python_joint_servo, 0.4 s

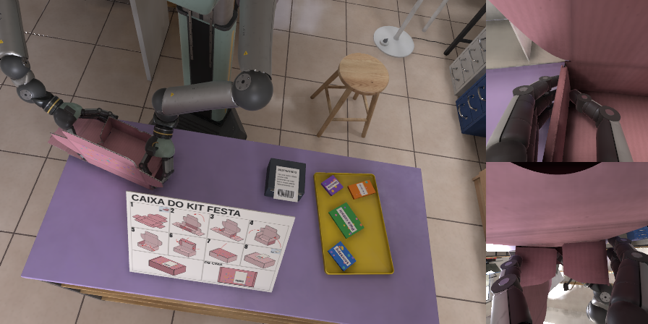R joints 61 46 -91 86 -32 30 -52, 527 -73 866, -1 84 -54, -100 -2 0, 126, tips 0 -82 141, 23 71 146, 0 71 147, -23 79 142. L joints 80 28 -121 107 -52 -68 -102, 577 159 851, 75 14 -65, 13 -99 -7, 7, tips 0 12 143, 23 -14 147, 0 -13 147, -23 -11 146. Torso joints 785. Base. Camera 907 506 1899, -44 -10 -89, -41 91 10
right.servo_j([1.066, 0.809, -1.590, 1.500, -0.559, 0.516, -0.899])
right.gripper.move(0.126)
right.move_thumb(0.000, -0.082, 0.141)
right.move_index(0.023, 0.071, 0.146)
right.move_middle(0.000, 0.071, 0.147)
right.move_ring(-0.023, 0.079, 0.142)
left.servo_j([1.403, 0.482, -2.118, 1.866, -0.909, -1.179, -1.775])
left.gripper.move(0.007)
left.move_thumb(0.000, 0.012, 0.143)
left.move_index(0.023, -0.014, 0.147)
left.move_middle(0.000, -0.013, 0.147)
left.move_ring(-0.023, -0.011, 0.146)
torso.move(0.785)
base.move(0.000, 0.000, 0.000)

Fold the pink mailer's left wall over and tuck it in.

right.servo_j([1.073, 0.805, -1.594, 1.490, -0.565, 0.528, -0.909])
right.move_thumb(0.000, -0.088, 0.137)
right.move_index(0.023, 0.078, 0.144)
right.move_middle(0.000, 0.079, 0.143)
right.move_ring(-0.023, 0.089, 0.136)
left.servo_j([1.392, 0.478, -2.104, 1.872, -0.927, -1.197, -1.763])
left.gripper.move(0.016)
left.move_thumb(0.000, 0.017, 0.143)
left.move_index(0.023, -0.018, 0.146)
left.move_middle(0.000, -0.018, 0.146)
left.move_ring(-0.023, -0.016, 0.146)
